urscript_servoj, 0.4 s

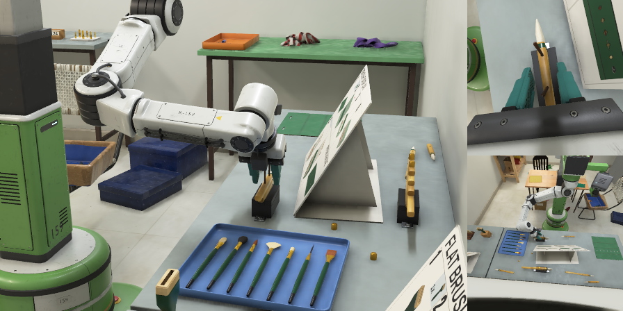R joints 96 68 -94 91 -80 89 -95, 662 -223 878, -1 53 -85, 100 2 0, 37. Torso joints 409. Base. Camera 932 -1523 1373, -24 92 -32, 97 25 -1
servoj([1.6692, 1.1876, -1.6477, 1.5929, -1.3987, 1.5514, -1.6596])
rq_move(155)
set_torso([0.409])
set_base([0.000, 0.000, 0.0000])

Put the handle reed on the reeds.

servoj([1.6620, 1.2744, -1.5689, 1.6351, -1.3081, 1.6125, -1.5998])
rq_move(147)
set_base([0.000, 0.000, 0.0001])
